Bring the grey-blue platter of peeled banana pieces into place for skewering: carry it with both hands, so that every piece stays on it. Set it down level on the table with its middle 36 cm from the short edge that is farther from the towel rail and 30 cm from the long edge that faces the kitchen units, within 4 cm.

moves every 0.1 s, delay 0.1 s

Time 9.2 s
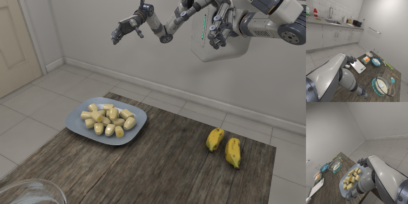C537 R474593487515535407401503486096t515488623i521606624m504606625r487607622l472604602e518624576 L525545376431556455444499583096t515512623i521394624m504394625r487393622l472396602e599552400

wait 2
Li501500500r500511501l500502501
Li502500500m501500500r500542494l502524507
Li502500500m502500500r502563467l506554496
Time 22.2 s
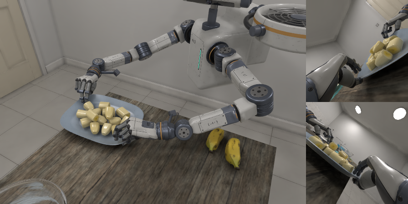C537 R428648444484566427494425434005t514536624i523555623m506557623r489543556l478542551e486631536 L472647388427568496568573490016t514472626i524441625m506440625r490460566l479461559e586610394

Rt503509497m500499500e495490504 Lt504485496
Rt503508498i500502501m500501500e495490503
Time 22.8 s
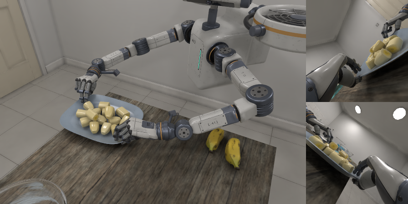C537 R428648444484566427494425434009t514534624i523558625m506558624r489543556l478542551e484625538 L472647388427568496568573490011t514466624i524441625m506440625r490460566l479461559e586610394

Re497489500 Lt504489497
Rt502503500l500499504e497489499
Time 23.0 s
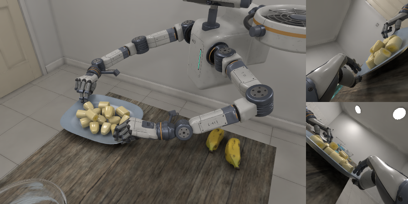C537 R428648444484566427494425434014t513530625i523559625m506559625r490541559l478540554e483623538 L472646388427568496568573490010t514466624i524441625m506440625r490460566l479461559e586610394

R501496499i500501500r500500502l500500502e498488500
R503494498t503508498r500500502l500500502e497489500 L502495500
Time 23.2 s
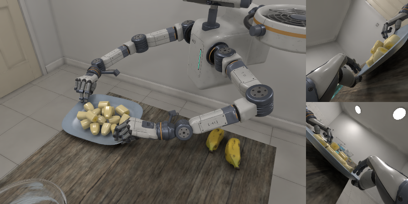C537 R428648444484566427493425434017t513528626i524559625m506560626r490541562l478540556e483621538 L472647388427568496568573490011t515466624i524441625m506440625r490460566l479461559e586610394

R506490495t503510498 L504490497
R510488489t503511498r500500502l500500502 L509488492
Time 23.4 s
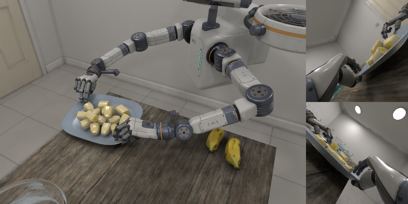C537 R428647444484566427493425434017t514528626i523560625m506560626r490541563l478540557e483619539 L473646387427568496568573490011t515466624i524441625m506440625r490460566l479461559e587610394

R515488483500499501500t503512497r500500502 L515489487
R521491477t503512497 L520492481
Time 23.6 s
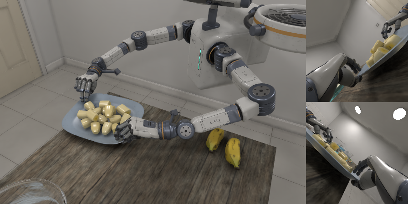C537 R430645442484566427493425434015t514529625i523560625m506560626r490541564l478540558e482618539 L475644385427568496568573490010t515466624i524441625m506440625r490460566l479461559e590609395

R526494473t503512497r500500502 L524495476
R530495468499499500500l501499501 L528497472500499500500
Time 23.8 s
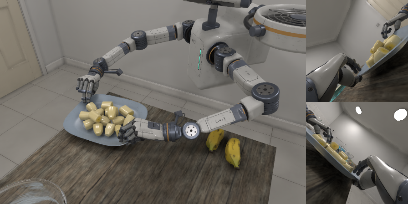C537 R434644437484566427494425434013t514531625i523560625m506560626r490541565l478540559e483618538 L480643380427568495568573490010t515466624i524441625m506440625r490460566l479461559e593609395

R532494465t504511497 L531495469
R534491464 L533492468
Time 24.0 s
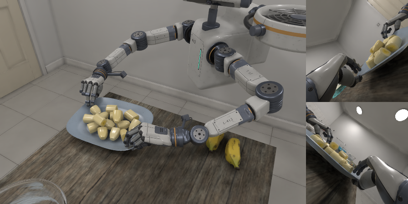C537 R441644430484566426494425434013t514532625i523560625m506560626r490541566l479539559e483619535 L486642373427568495568573491010t515466624i524441625m506440625r490460566l479461559e596608396

R535488464500499500500t504511497 L533490468
R535487463t504511497 L533489467
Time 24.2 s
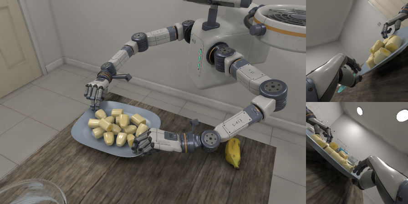C537 R447642422484566427494425434012t515533624i523560625m506560626r490541566l479539560e484618531 L493641366427568494568573491010t515466624i524441625m506440625r490460566l479461559e598607397

R534487463 L533489467500499500500
R535489463499499500500 L533491467
